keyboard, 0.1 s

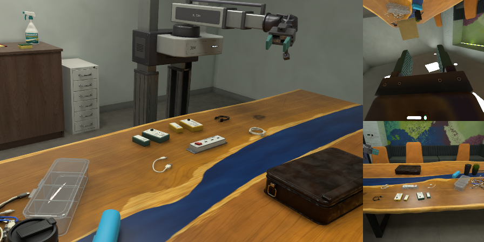R 378 171 1422, -44 37 -81, 88 0 -48, 56. Base. Camera 545, 2 33 94, 100 -6 0

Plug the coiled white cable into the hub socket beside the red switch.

> f2
